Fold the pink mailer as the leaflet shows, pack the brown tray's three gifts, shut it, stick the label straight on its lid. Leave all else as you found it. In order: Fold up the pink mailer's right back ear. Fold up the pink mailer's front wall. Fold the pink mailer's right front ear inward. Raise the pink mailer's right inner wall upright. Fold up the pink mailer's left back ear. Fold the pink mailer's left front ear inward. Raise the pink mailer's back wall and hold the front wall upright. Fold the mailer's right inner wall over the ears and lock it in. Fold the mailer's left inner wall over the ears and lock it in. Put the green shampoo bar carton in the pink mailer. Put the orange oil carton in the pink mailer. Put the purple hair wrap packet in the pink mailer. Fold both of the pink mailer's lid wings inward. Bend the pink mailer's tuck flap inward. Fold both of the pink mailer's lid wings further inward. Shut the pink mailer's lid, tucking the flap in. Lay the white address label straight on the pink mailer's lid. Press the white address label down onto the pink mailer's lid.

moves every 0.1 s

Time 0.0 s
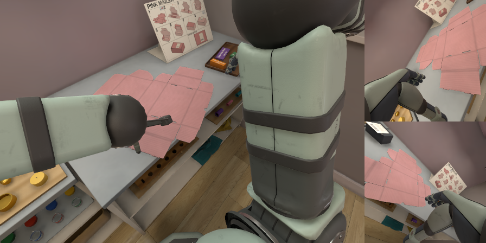C550 R544579355500600500446500584081t513490603i518589604m503590605r489590602e523511290 L464601316500600499554499416081t513510603i518411604m503411605r489410602e441521251 E468550

R500499499 L500499499
R500497499 L500498499
R500493498e500495501 L500494498e500495501
R499487498e499488501 L499487498e499488501
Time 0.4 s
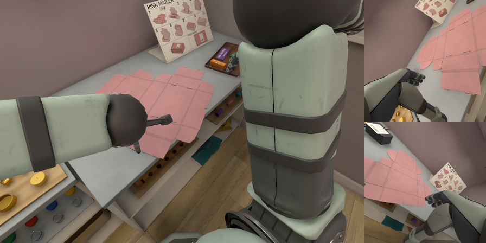C550 R544578355500600500446500584081t513490603i518589604m503590605r489590602e523512290 L464601316500600499554499416081t513510603i518411604m503411605r489410602e441521251 E468550

R499481498e499482501 L499481498e500482501
R500477498e500479500 L500477498e500479500
R500473499e501478499 L500473499e500477499
R500473499e501478499 L500473499e500478499
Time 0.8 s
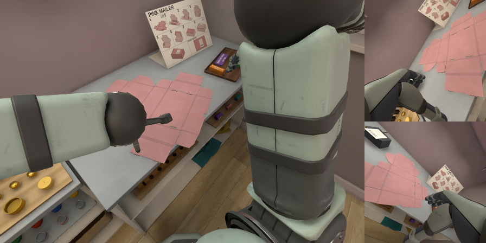C550 R544577355500600500446500584081t513490603i518589604m503590605r489590602e523512289 L464599316500600499554499416081t513510603i518411604m503411605r489410602e441521250 E468550

R499476498e500479500 L500477499e500479500
R499479498e500480501 L500479499e500480501
R500480499e500480502 L499480499e500480501
R500480499e500480502 L500480498e500480501
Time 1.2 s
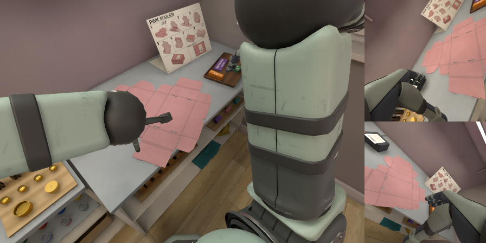C550 R544577355500600500446500584081t513490603i518589604m503590605r489590602e523512289 L464599316500600499554499416081t513510603i518411604m503411605r489410602e441521250 E468550

R500478499e500480501 L500479498e500480501
R500479498e499480501 L500480498e500481501
R500479498e499480501 L499480499e500481501
R499480498e499480502 L499479499e500480501
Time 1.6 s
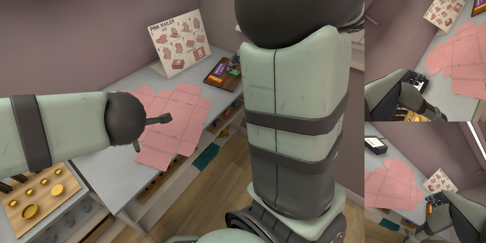C550 R544577355500600500446500584081t513490603i518589604m503590605r489590602e523512289 L464600316500600499554499416081t513510603i518411604m503411605r489410602e441521250 E468550

R499479499e500480501 L500478499e500480501
R500478498e500480501 L500478498e500480501
R500478498e500480501 L500480498e500480501
R500479498e500480501 L500480498e500480501
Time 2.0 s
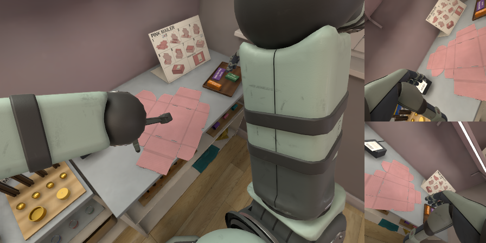C550 R544577355500600500446500584081t513490603i518589604m503590605r489590602e523512289 L464600316500600499554499416081t513510603i518411604m503411605r489410602e441521250 E468550

R499480499e500480502 L500480498e500481502
R499483499e499481504 L499483499e499482503
R500489498e499486504 L499489499e500487504
hold
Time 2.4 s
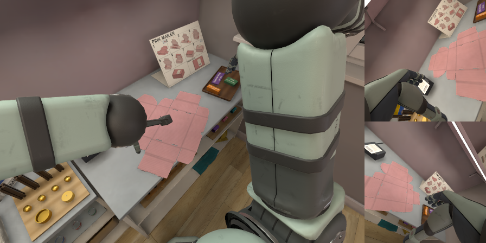C550 R544579355500600500446500584081t513490603i518589604m503590605r489590602e523512290 L464601316500600499554499416081t513510603i518411604m503411605r489410602e441521251 E468550

hold
hold
hold
L500498498
hold
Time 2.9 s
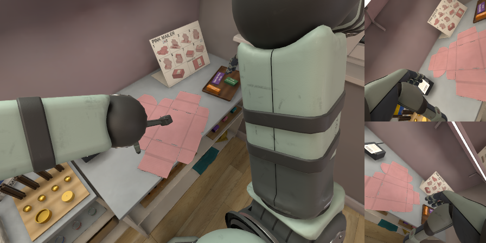C550 R544579355500600500446500584081t513490603i518589604m503590605r489590602e523511290 L464601316500600499554499416081t513510603i518411604m503411605r489410602e441521251 E468550

B500497502
B500493504
B501487507
B501482510
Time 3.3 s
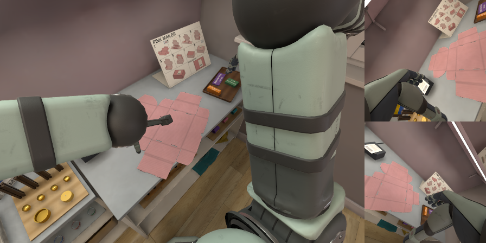C550 R544579355500600500446500584081t513490603i518589604m503590605r489590602e523511290 L464601316500600499554499416081t513510603i518411604m503411605r489410602e441521251 E468550

B501476514
B502471516
R501499499 B502467519
B502463521
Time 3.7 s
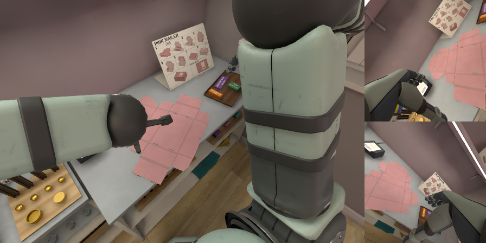C550 R544579355500600500446500584081t513490603i518589604m503590605r489590602e522511289 L464601316500600499554499416081t513510603i518411604m503411605r489410602e440521250 E468550

B503458524
B504454526
B504450529
B503447530
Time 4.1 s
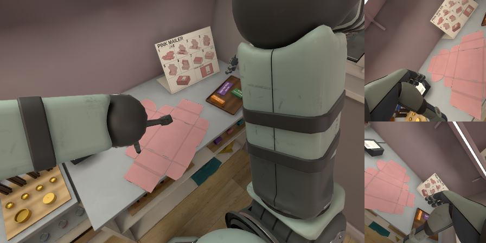C550 R544579355500600500446500584081t513490603i518589604m503590605r489590602e522511288 L464601316500600499554499416081t513510603i518411604m503411605r489410602e439521250 E468550

B504444532
B504442533
B505439535
B505438536
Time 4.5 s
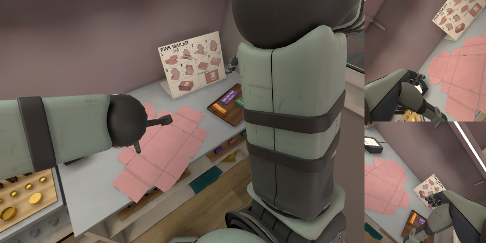C550 R544579356500600500446500584081t513490603i518589604m503590605r489590602e521511288 L464601316500600499554499416081t513510603i518411604m503411605r489410602e439521250 E468550

B505437536
B504436536
B505435537
B505435537
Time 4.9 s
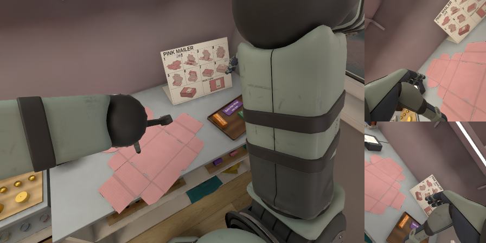C550 R544579355500600500446500584081t513490603i518589604m503590605r489590602e521511288 L464601316500600499554499416081t513510603i518411604m503411605r489410602e439521250 E468550

B505436537
B505437536
B505438535
B504440534
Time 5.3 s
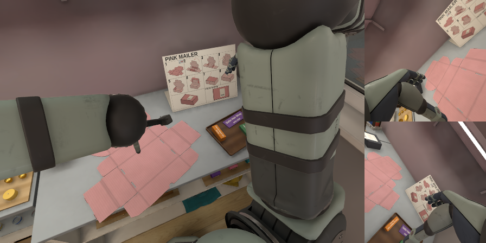C550 R543579355500600500446500584081t513490603i518589604m503590605r489590602e521511288 L464601316500600499554499416081t513510603i518411604m503411605r489410602e439521250 E468550

B504443533
B504445532
B504448530
B503452528
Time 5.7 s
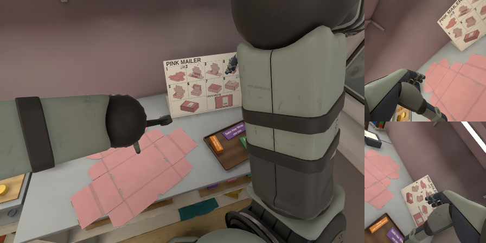C550 R543579355500600500446500584081t513490603i518589604m503590605r489590602e521511288 L464601316500600499554499416081t513510603i518411604m503411605r489410602e439521250 E468550

B503456525
B503459523
B502464520
B502469518
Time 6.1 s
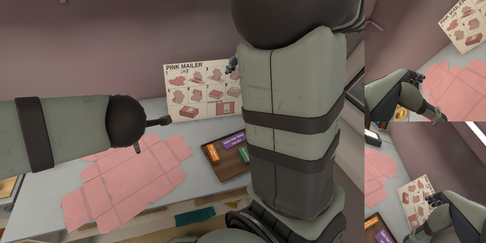C550 R543579355500600500446500584081t513490603i518589604m503590605r489590602e521511288 L464601316500600499554499416081t513510603i518411604m503411605r489410602e439520250 E468550

B502474515
B501478512
B500484509
B500489507
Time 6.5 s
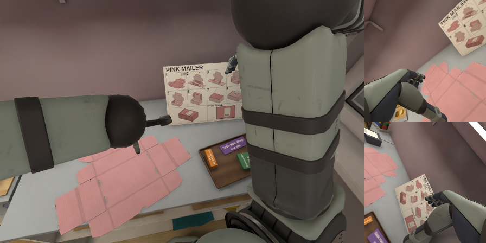C550 R543579355500600500446500584081t513490603i518589604m503590605r489590602e522511289 L464601316500600499554499416081t513510603i518411604m503411605r489410602e440520250 E468550

hold
hold
hold
hold
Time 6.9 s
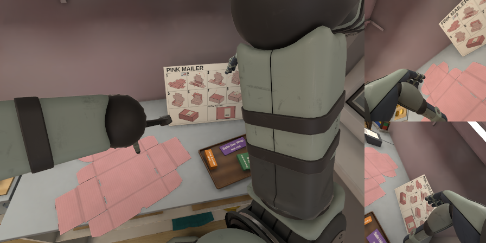C550 R543579355500600500446500584081t513490603i518589604m503590605r489590602e523511290 L464601316500600499554499416081t513510603i518411604m503411605r489410602e441520251 E468550

hold
hold
E503500
E521503
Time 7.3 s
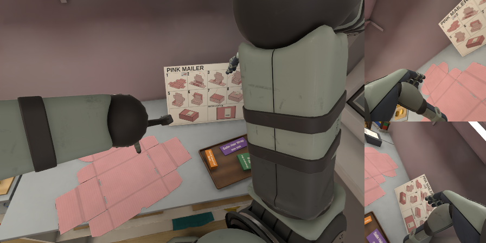C550 R544579355500600500446500584081t513490603i518589604m503590605r489590602e523511290 L465601316500600499553499416081t513510603i518411604m503411605r489410602e441521251 E468550

E552507
E584512
E602515
E601514
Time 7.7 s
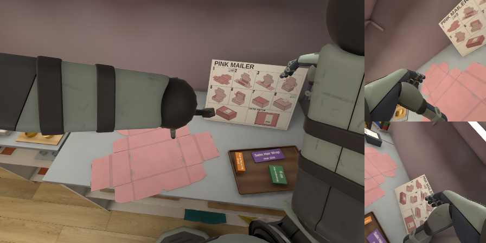C553 R584578334500600500477500597081t513490603i518589604m503590605r489590602e542510280 L496600324500600499523499403081t513510603i518411604m503411605r489410602e452519270 E488553

E578511
hold
hold
hold
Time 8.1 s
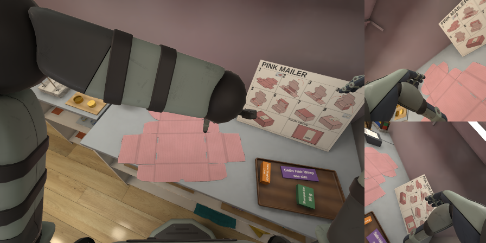C555 R604577315500600500498500600081t513490603i518589604m503590605r489590602e552510270 L516599323500600499502499400081t513510603i518411604m503411605r489410602e462519280 E500554

hold
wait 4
Ri498500500m500490501r500495501
Ri497500500m500463490r500472498
Ri496500500m501450470r501448478
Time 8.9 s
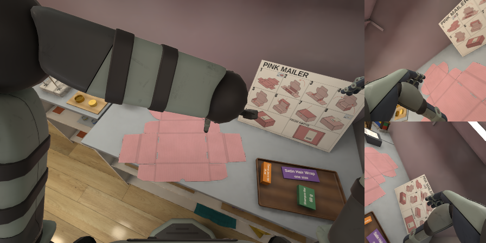C555 R604577315500600500498500600080t513490603i516589604m503576605r489582603e552510270 L516599323500600499501499400081t513510603i518411604m503411605r489410602e462519280 E500554

Ri497500500m502461461r502452460
Ri498500500m502482469r501473458
Rm501496486r501492475
Rm500498494
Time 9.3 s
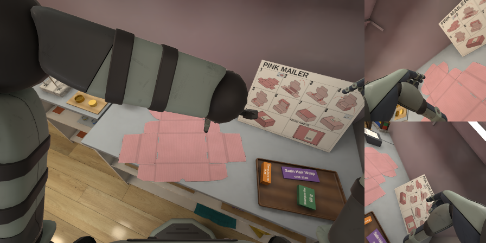C555 R604577315500600500498500600061t513489603i513589604m505537566r491534560e552510270 L516599323500600499501499400081t513510603i518411604m503411605r489410602e462519280 E500554

Rm500499496r500500495
Rm500500497
Li499500500m500510501r500506501
Li497500500m500537490r500528499
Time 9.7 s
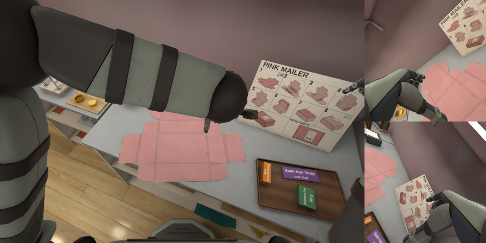C555 R604577315500600500498500600061t513489603i513589604m505537563r491534556e552510270 L516599323500600499501499400081t513510603i518411604m503412606r489411602e462519280 E500554

Li496500500m501550470r501552479
Li496500500m502538461r502549457
Lm502518469r500528459
Lm501504486r500505474
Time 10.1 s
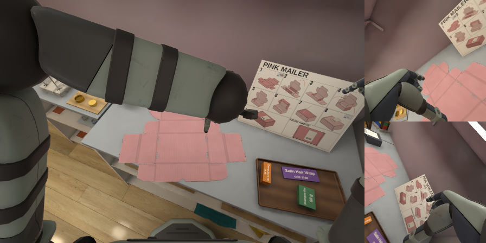C555 R604577315500600500498500600061t513489603i513589604m505537563r491534555e552510270 L516599323500600499501499400061t513510603i513412604m505462569r491467566e462519280 E500554

Lm500502494r501499491
Lm500501496r501500495
R497501500500499500500t500503501i500497501 L498501499500501500500t500499500i500499500
R493506502501497500500t500506501i500494501 L496505500500504500500
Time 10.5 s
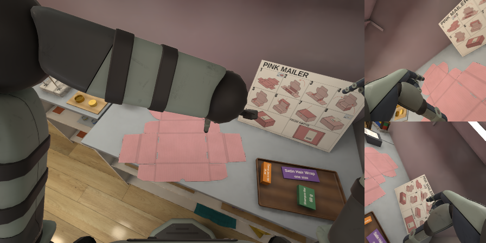C555 R604577315500600500498500600060t513490603i513588604m505537563r491534555e552510270 L516600323500600499501499400060t513510603i513412604m505464563r492466556e462519280 E500554

R488514506502493499500t500509500i500491499 L494511503500508500500
R482522512503489499500t500510495i500490494e505502504 L491517505501512501500
R478529516503486499500t500511489i500490489e509504507 L489523506501515501500
R475533517504484499500t500510487i500491488 L488525506501517501500
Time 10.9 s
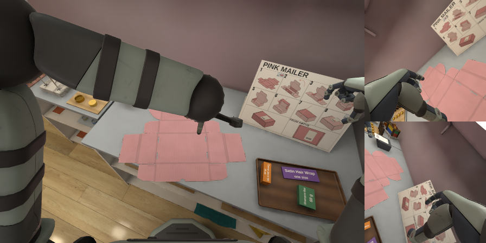C555 R598586320501600504483496598041t513503600i513575600m505537563r491534555e554511273 L513607325498600500484500401059t513509603i513412604m505464562r492466555e456522285 E500554

R474535517504483499500t500508497i500495499m500500499 L488526507501518500500
R473536517504483499500t499500499i499501500m500499500e514512516 L488526507501518500500
R473535518504483499500t500501497i500499497m500499500e516513515 L487527507501518501500
R474534518504483499500t500506498i501492496m500500499r500500499 L487526506501518501500
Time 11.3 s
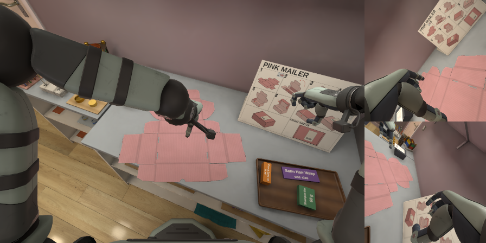C555 R587602328500600510459491591033t513508594i513571595m505536562r491534555e559516279 L508618328498600502459501409059t513509603i513412604m505464562r492466555e446529291 E500554

R475535517504483499500t501516498i502484495m500500497r500500497 L488526506501519501500
R474536517504483500500t500498500i500501499m500501500r500500501 L488527507501519501500
R474535518504483500500t500496498i499505500m500500501r500500501 L487527507501518501500
R474535518504483499500t500492498i499509500 L487526507500518501500
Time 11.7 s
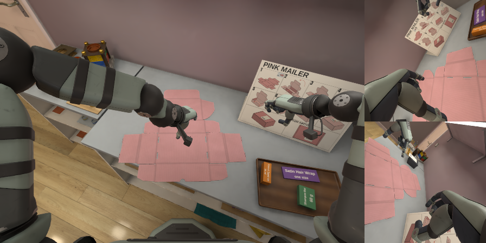C555 R576617336498599515437487577026t513513593i513565592m505537561r491534555e563526289 L503630332497600503436501423059t513509603i513412604m505464562r492466555e436538296 E500554

R474535518505484499500m500500501 L488526507500519501500
R474535518505484499500 L488526506501519501500e482526508
R474535518504483499500 L487527506501518501500e484525507
R474535518504483499500 L487527506501518501500e490525507
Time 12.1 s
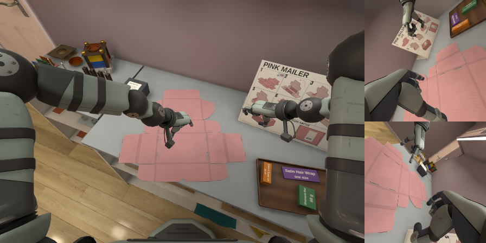C555 R565633345495598520420484558031t513510591i513569591m505537562r491534555e565540299 L498642335497600505417500444059t513509603i513412604m505464562r492466555e429548299 E500554

R475534518504483499500 L488526507501519501500e494522506
R475535518504483499500 L488526507501519501500e497522506
R475535518505483500500 L488526507501519501500e500521506
R475535518505484500500 L489526506501518501500e502522506
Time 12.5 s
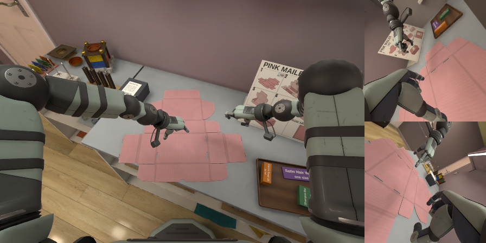C555 R554648353490597524408482534031t513510591i513569591m505537562r491534555e565556305 L493653338497600506405499468059t513509603i513412604m505464562r492466555e427557301 E500554

R476534517504484499500 L489526506501518501500
R478531517504485499500 L489525505501517501500
R481526514504487499500 L491521505501515501500
R486519510503491499500 L493515503501511501500
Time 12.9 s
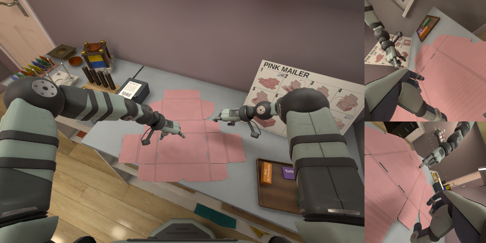C555 R544662361486595526402482512031t513510591i513569591m505537562r491534555e566575307 L489664340497600508400498493059t513509603i513412604m505464562r492466555e429565303 E500554

R492510505502495500500 L496508501500506501500
R497503501501498500500 L498502499500502500500
hold
hold
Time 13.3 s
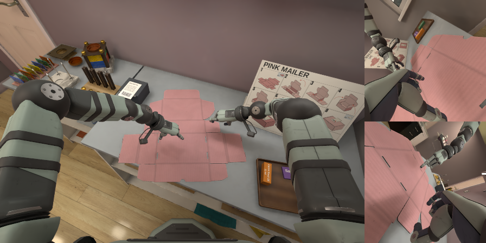C555 R542665363485595527402483507031t513510591i513569591m505537562r491534555e567580307 L488666341498600509400498499059t513509603i513412604m505464562r492466555e430566304 E500554

R499499498
hold
hold
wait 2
R499498497
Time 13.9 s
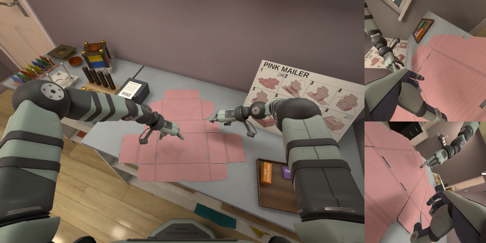C555 R542665362485595527402483507031t513510591i513569591m505537562r491534555e566580307 L488666341498600509400498498059t513509603i513412604m505464562r492466555e430566304 E500554

hold
hold
hold
L499504498
L499509498
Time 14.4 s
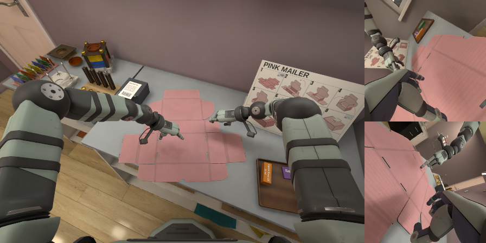C555 R542665362485595527402483507031t513510591i513569591m505537562r491534555e566580307 L488667341498600509400498498059t513509603i513412604m505464562r492466555e430567304 E500554

L498516497
L498520497
L498518497
L499512498
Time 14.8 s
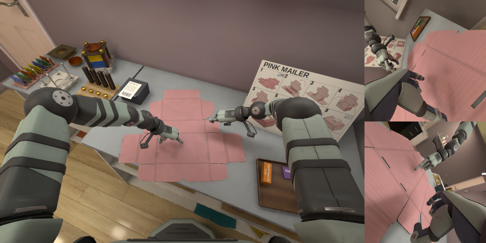C555 R542665362485595527402483507031t513510591i513569591m505537562r491534555e566580307 L487674340498600508400498498059t513509603i513412604m505464562r492466555e431572305 E500554

L500506499
L500502498
hold
hold
hold
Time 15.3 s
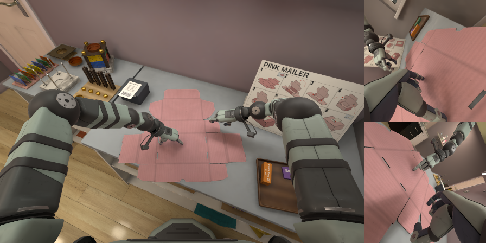C555 R542665362485595527402483507031t513510591i513569591m505537562r491534555e566580307 L487676340498600509400498498059t513509603i513412604m505464562r492466555e431574305 E500554

L499502499
L500505499
L500506499
L499508499500500501500i500501500
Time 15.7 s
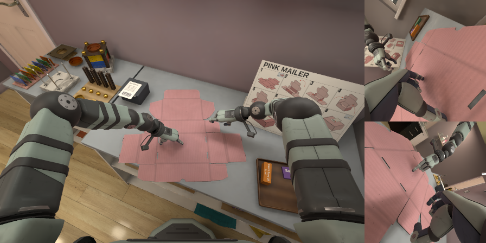C555 R542665363485595527402483507031t513510591i513569591m505537562r491534555e566580307 L488677341499600509400499498060t513510603i513411604m505464562r492466555e432575305 E500554

L499511499
L500513499
L499515499i500502501
L499516499
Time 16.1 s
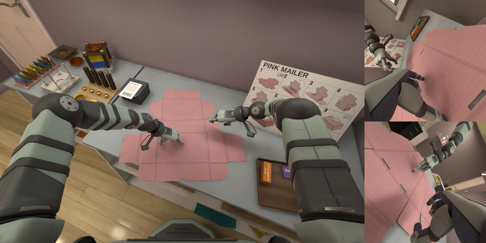C554 R542665363485595527402483507031t513510591i513569591m505537562r491534555e567581308 L488677342500600510400500499061t513511603i512412604m505464562r492466555e432576307 E500554

hold
Lt500497501i501502501
R500500501 Lt500496501
hold
R500501501 Lt500495501i502501501
R500508502 L498517498
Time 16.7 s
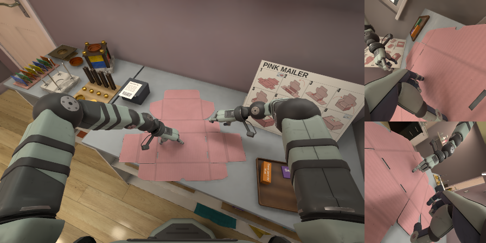C554 R542665364485595527402483507031t513510591i513569591m505537562r491534555e567581308 L488677342500600510400500499062t513512603i512411604m505464562r492466555e432576307 E500554

R500517502 L498517498t500494501
R500525502
R499528502 Lt499494501
R499523502 Lt499494501i501503501
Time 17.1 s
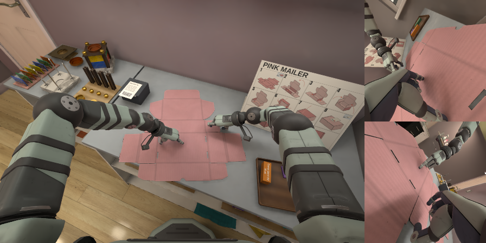C554 R541675364485595527402483507031t513510591i513569591m505537562r491534555e569592306 L488677342499600510400499499062t513512602i513411604m505464562r492466555e432576307 E500554

R500514502
R500506501
L498517498
R500501501 Li502503501
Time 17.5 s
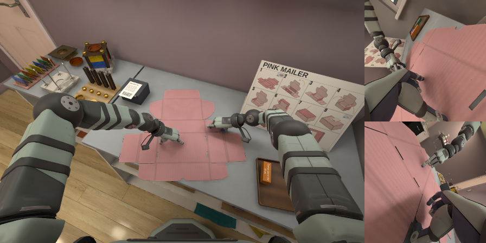C554 R541677364485595527402483507031t513510591i513569591m505537562r491534555e570597305 L488677342499600510400499499062t513512602i512412604m505464562r492466555e432576307 E500554

hold
hold
Lt498493501
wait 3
Rt499499500 Lt498492501
Lt498492502
hold
R500502501
Lt497492502i502503501
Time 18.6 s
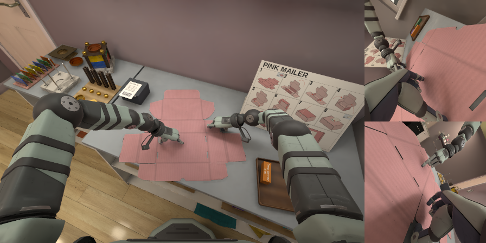C554 R541677364485595527402483507031t512509591i513569591m505537562r491534555e570597305 L488677342500600510400500498062t513513602i513412604m505464562r492466555e432577307 E500554

hold
R499502500 Lt497492501
R498502500
R496502501t501500500
